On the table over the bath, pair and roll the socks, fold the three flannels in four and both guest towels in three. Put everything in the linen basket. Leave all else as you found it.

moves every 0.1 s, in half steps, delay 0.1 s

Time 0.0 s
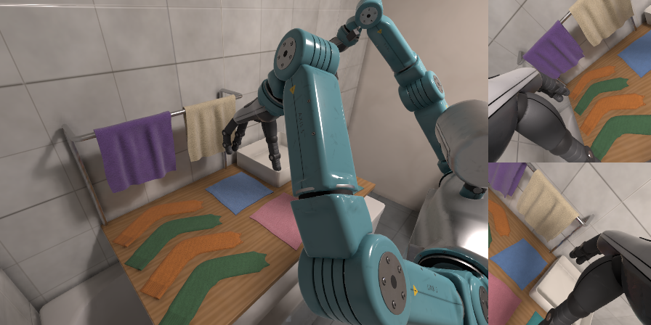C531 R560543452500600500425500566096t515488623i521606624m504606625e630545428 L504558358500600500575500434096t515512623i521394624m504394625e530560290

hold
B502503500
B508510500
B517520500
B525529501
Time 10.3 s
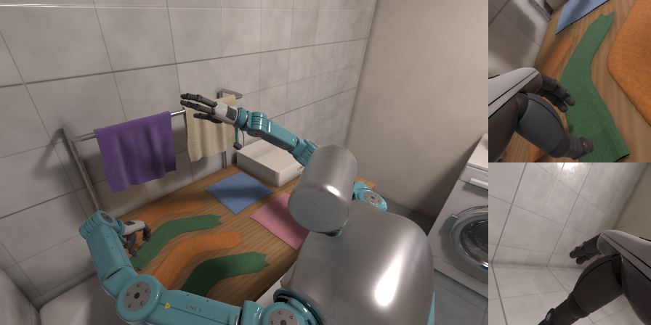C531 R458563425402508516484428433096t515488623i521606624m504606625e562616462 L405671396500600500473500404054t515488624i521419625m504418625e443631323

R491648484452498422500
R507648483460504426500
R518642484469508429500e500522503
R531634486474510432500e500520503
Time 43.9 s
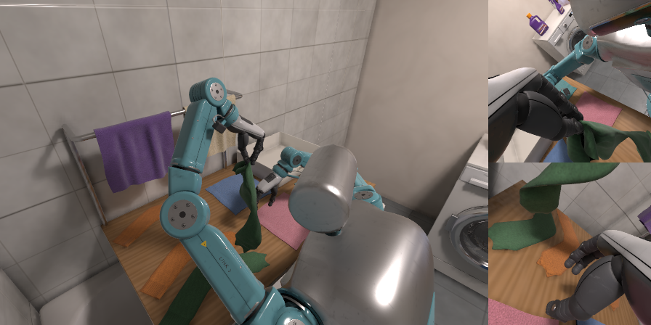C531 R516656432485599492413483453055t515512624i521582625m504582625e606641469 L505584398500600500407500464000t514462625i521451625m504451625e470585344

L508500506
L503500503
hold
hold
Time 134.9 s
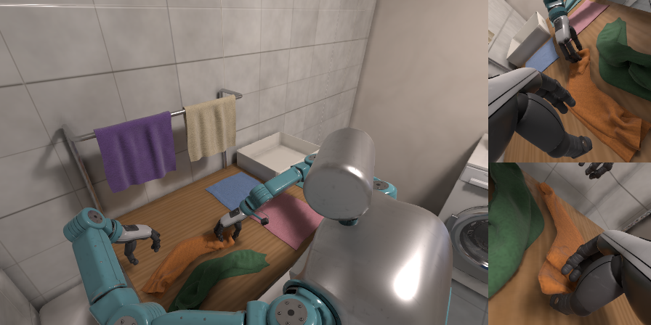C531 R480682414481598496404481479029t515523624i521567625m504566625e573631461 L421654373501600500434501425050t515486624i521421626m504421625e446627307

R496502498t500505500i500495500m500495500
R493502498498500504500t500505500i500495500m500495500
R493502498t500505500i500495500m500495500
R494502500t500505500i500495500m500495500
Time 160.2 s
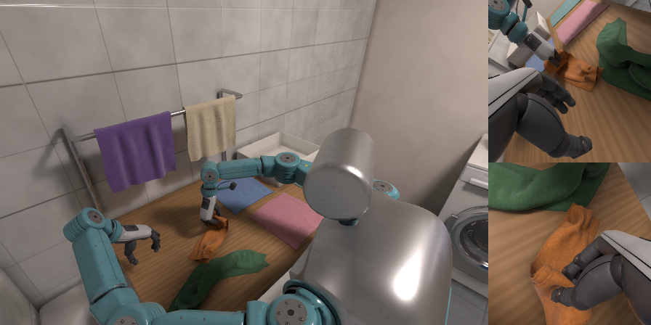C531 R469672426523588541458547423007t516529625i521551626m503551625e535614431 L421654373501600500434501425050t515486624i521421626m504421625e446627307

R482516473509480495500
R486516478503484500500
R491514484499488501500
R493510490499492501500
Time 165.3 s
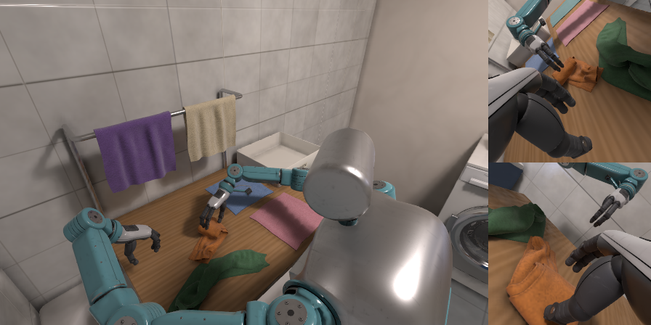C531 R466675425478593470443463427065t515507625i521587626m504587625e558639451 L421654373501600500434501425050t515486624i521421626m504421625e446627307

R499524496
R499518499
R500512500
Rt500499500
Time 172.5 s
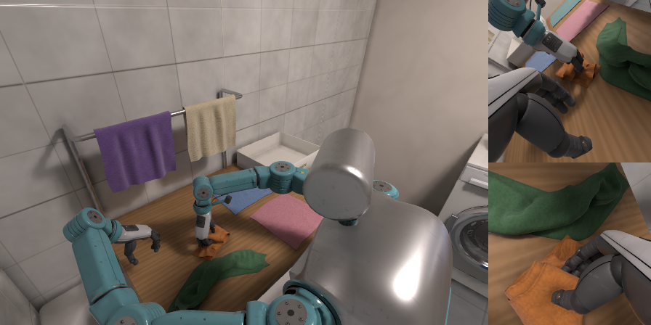C531 R466676410515591540469542415032t515523624i521570626m504571625e532619426 L421654373501600500434501425050t515486624i521421626m504421625e446627307

R500498497484502506500
R500500497483502505500
R497500497484500503500
R499500499491500502500i500499500
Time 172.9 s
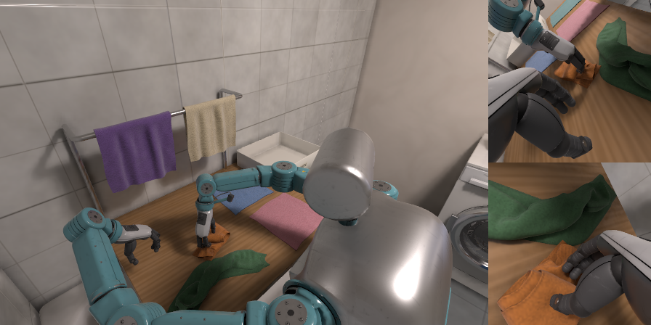C531 R465676409511595528467530411036t515521624i521572625m504572625e535621430 L421654373501600500434501425050t515486624i521421626m504421625e446627307

hold
R500500500
hold
hold
R500488500494500503500t500496500i500504500m500504500
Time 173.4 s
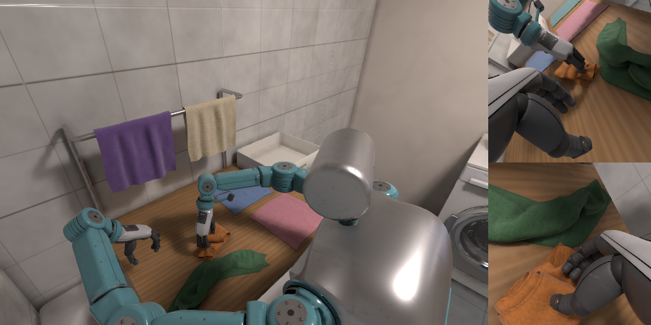C531 R465676409510596526466528410035t515521624i521571625m504572625e535621430 L421654373501600500434501425050t515486624i521421626m504421625e446627307

R501474501488502505500t500491500i500510500m500510500
R501464504483502508500t500486500i500514500m500514500
R503458506477502510500i500511500
R505458514474504510500
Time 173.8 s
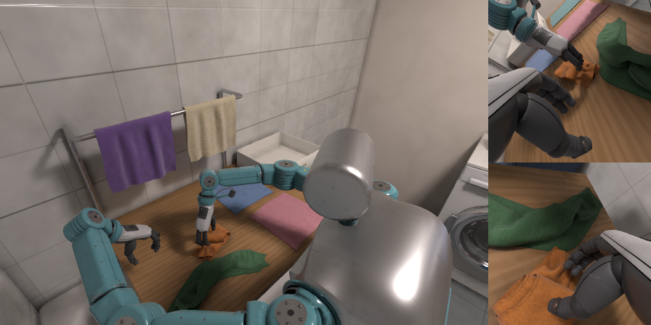C531 R465670409506598516465517408058t515511624i521583625m504584626e538621435 L421654373501600500434501425050t515486624i521421626m504421625e446627307

R510462526473506508500
R515472538474506510500
R519482548474504510500
R520494552474504510500e540518539
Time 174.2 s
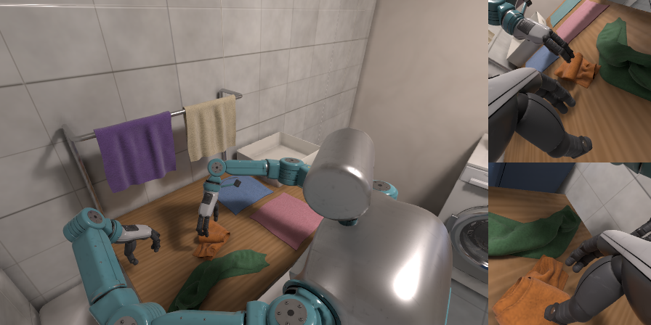C531 R467663414499600497461497408065t515507624i521587625m504587625e545624444 L421654373501600500434501425050t515486624i521421626m504421625e446627307

R520504552475504511500
R519510548480504510500
R516514539483504508500
R511514528487504504500
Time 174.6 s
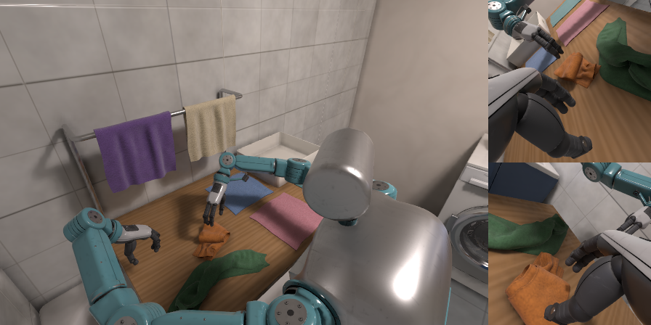C531 R471663424491598480459478411065t515507624i521587625m504587625e553629450 L421654373501600500434501425050t515486624i521421626m504421625e446627307

R507512520491502502500
hold
hold
hold
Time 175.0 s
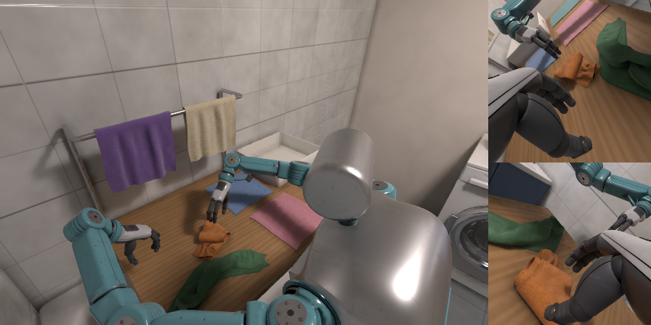C531 R473665427488596475458472413065t515507624i521587625m504587625e554631451 L421654373501600500434501425050t515486624i521421626m504421625e446627307

R499506496499500501500t501495500i500505500m500505500
R498514491494500503500
R496524487493500504500
R495530486491500505500t500499500
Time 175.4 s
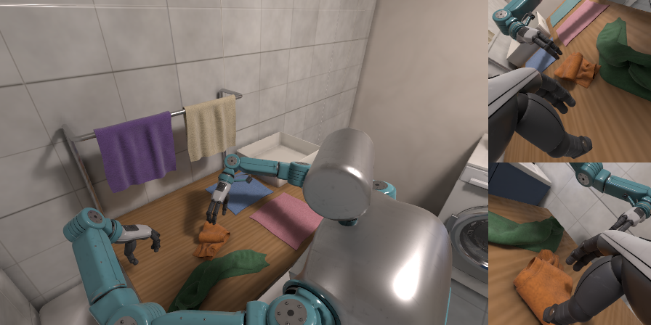C531 R472667426487595472459470414073t515503624i521591625m504591626e554634450 L421654373501600500434501425050t515486624i521421626m504421625e446627307

R496534487490500504500
R496536490490500504500
R496536493
R496534493
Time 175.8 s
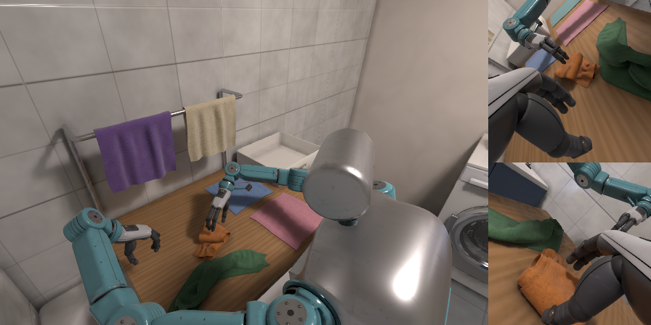C531 R471674423484593466460463416074t515502624i521591625m504592625e554639448 L421654373501600500434501425050t515486624i521421626m504421625e446627307

R497526494
R499518499
hold
hold
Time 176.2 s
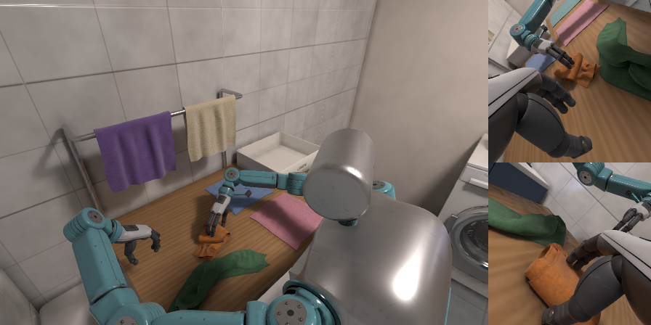C531 R471679423484593466460463416074t516503624i521591625m504592625e553641447 L421654373501600500434501425050t515486624i521421626m504421625e446627307

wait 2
R500506497499500501500t499501500i500498500m500498500
Rt500505500i500494500m500495500
R499508496496500501500
Rt500505500i500494500m500495500
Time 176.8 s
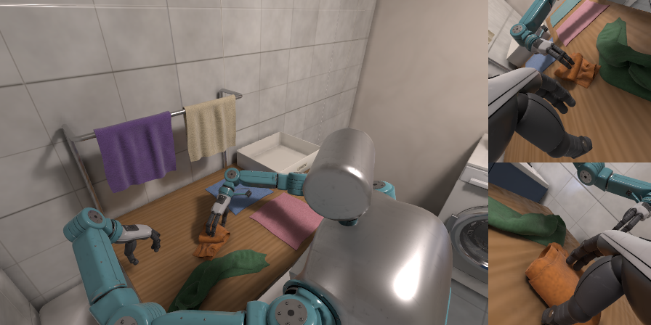C531 R471679422484593466460462416069t515504624i521588625m504588625e554641447 L421654373501600500434501425050t515486624i521421626m504421625e446627307

R499508496496500501500t500505500i500495500m500495500
R499508493t500505500i500495500m500495500
R499508493496500501500t500505500i500495500m500495500
R497508494t500505500i500495500m500495500
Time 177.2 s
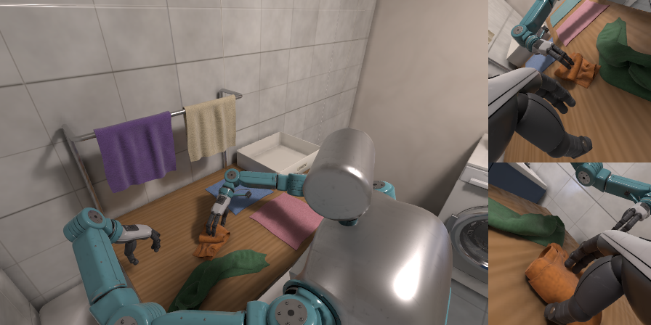C531 R470679422483592464460461417057t515510624i521581625m504582626e553642446 L421654373501600500434501425050t515486624i521421626m504421625e446627307

R497508494496500501500t500505500i500495500m500495500
Rt500505500i500495500m500495500
R500506494497500503500t500504500i500495500m500495500
R499506493497500503500t500504500i500495500m500495500
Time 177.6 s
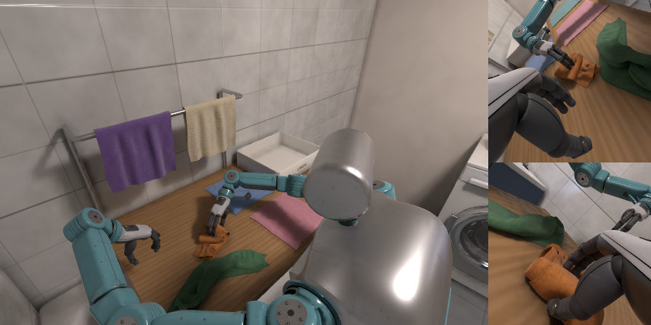C531 R470680421483591463460459418045t516516624i521575625m504576626e553643446 L421654373501600500434501425050t515486624i521421626m504421625e446627307

R497506494496500501500t500504501i500495500m500495500
R497506494496498501500i500495500m500494500
R499506496t499503500i500495500m500494500
R499508496499500501500t499504500i500495500m500494500
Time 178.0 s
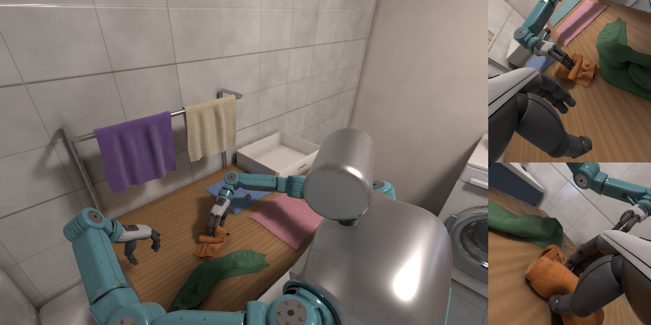C531 R469680420481590461461457419034t516521625i521569625m504569626e553643445 L421654373501600500434501425050t515486624i521421626m504421625e446627307

R499508496496500501500t499505500i500495500m500494500
R499508496t500504500i500495500m500494499
R497506494t500504500i500494500m500494499
R499506496499500501500t500504500i500494500m500494500
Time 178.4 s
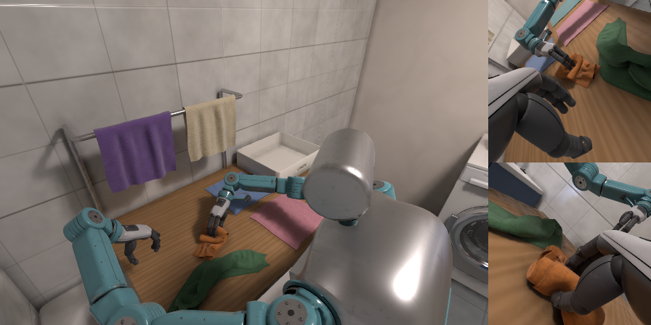C531 R469681419481589459461455420022t515526624i521564626m504563626e552644444 L421654373501600500434501425050t515486624i521421626m504421625e446627307

R499506496497500503500t500504500i500494500m500495500
R499508496t500505500i500493499m500494499
R499508496497500500500t500501500i500492499m500493499
Ri500492499m500493499
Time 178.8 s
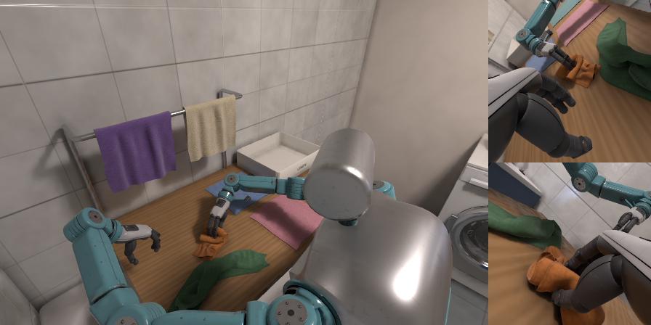C531 R469681419480588458462453420016t515528625i522559626m504559626e553645444 L421654373501600500434501425050t515486624i521421626m504421625e446627307

Ri499497499m500493499
Rt500506499i499495498m500497498
Rt501510498i499492497m500496497
Rt501512497
Rt501511498m500495498
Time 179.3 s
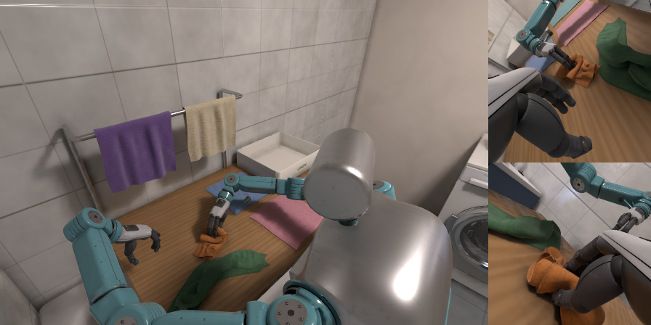C531 R469681418480588457462453421014t514528624i521556626m504557626e552645444 L421654373501600500434501425050t515486624i521421626m504421625e446627307

hold
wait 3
R503502506504500496500
R505496512509500495500
R507488520512500495500e506476516
